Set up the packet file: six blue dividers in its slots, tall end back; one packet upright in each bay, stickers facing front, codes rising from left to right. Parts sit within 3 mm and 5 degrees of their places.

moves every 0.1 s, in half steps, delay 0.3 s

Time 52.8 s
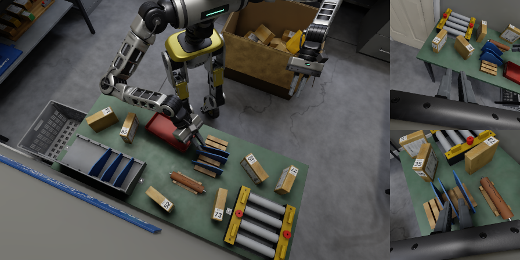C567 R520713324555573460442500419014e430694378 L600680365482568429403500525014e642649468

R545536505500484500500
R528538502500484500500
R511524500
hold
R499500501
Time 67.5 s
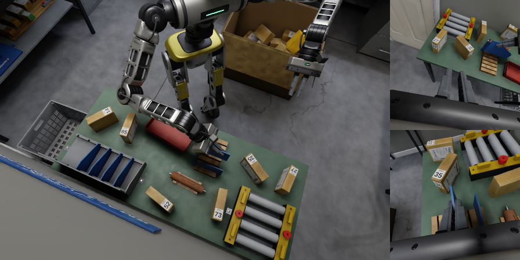C567 R536709318567568472461500408003e443696371 L600680365482568429403500525014e642649468

R459440494500518500500
R453464491500522500500
R449484490500524500500
R426496487500528500500
R404500485500530500500
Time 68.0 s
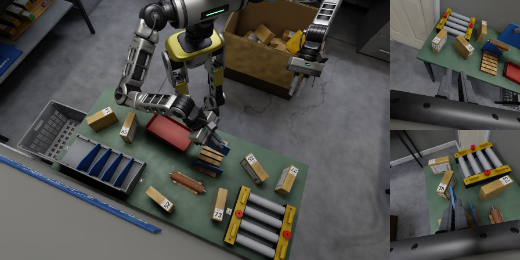C567 R529689317563568463449500414003e441689367 L600680365482568429403500525014e642649468

R392500485500530500500
R391500486501530501500e429484545
R391500486501530501500
R388502486500530500500
R387502488500530500500
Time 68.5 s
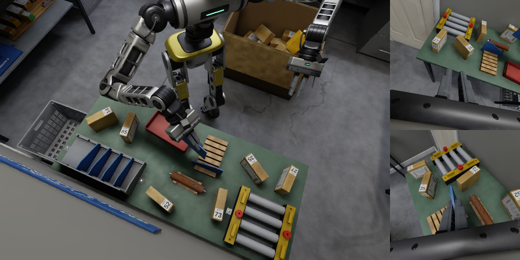C567 R506688313551568448428500430003e423686377 L600680365482568429403500525014e642649468

R388500492500530500500e453488557
R390500496500532500500e471512556
R387502499501532501500e485530555
R384502502501532501500
R384502505501532501500
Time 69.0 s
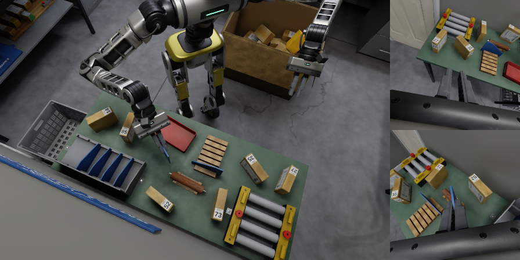C567 R475688311535568436412501453003e408682392 L600680365482568429403500525014e642649468

R386502509500532500500
R386502512500532500500
R386502515501532501500
R386504517501532501500
R387504522501532501500
